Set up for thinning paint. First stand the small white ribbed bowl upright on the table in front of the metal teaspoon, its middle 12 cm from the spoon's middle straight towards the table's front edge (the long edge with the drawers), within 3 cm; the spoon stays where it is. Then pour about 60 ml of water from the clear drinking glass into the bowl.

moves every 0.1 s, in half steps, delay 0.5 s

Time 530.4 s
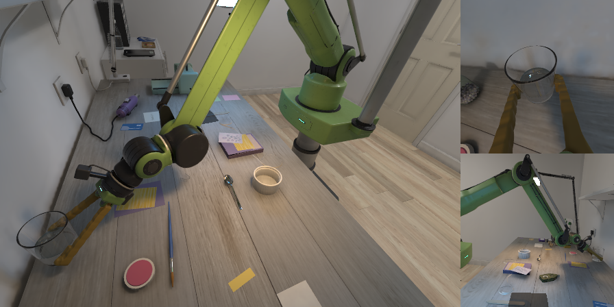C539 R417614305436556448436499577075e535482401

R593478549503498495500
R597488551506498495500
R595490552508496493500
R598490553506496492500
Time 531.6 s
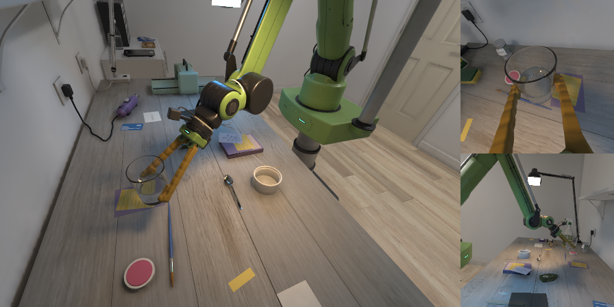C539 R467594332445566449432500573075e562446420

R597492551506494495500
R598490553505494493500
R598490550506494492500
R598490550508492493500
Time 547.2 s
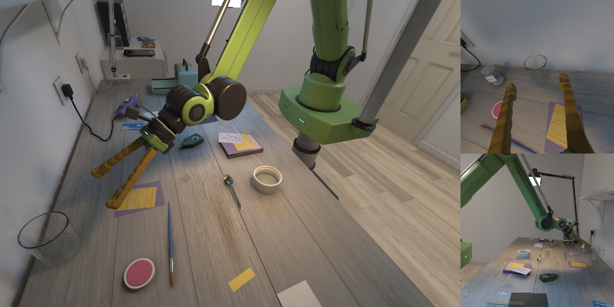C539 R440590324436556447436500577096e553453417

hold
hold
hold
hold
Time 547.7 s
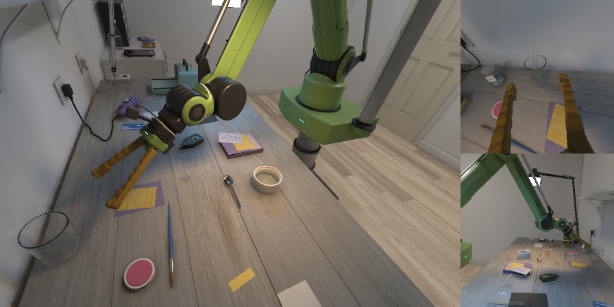C539 R440590324436556447436500577096e553453417

done
